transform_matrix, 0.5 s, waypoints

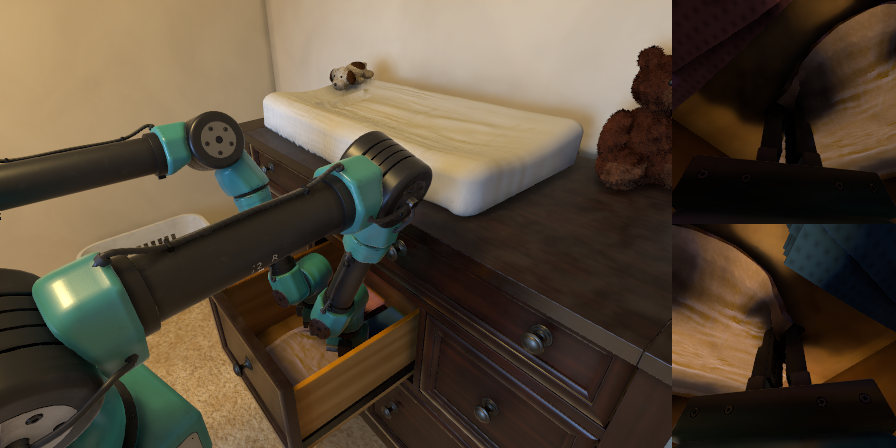R 548 -164 16, -6 -3 -100, 45 -89 0, 8. L 588 -35 15, 1 -1 -100, -85 -53 0, 8. Camera 26 -558 805, 67 53 -52, 59 -80 -5
right matrix: 0.891 0.451 -0.058 0.548 0.449 -0.893 -0.034 -0.164 -0.067 0.004 -0.998 0.016; gripper: 0.008
left matrix: 0.527 -0.850 0.005 0.588 -0.850 -0.527 -0.007 -0.035 0.008 -0.001 -1.000 0.015; gripper: 0.008

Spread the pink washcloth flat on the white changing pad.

right matrix: 0.892 0.449 -0.060 0.547 0.448 -0.894 -0.033 -0.163 -0.068 0.002 -0.998 0.032; gripper: 0.004
left matrix: 0.527 -0.850 -0.004 0.588 -0.850 -0.527 -0.016 -0.035 0.011 0.012 -1.000 0.031; gripper: 0.004
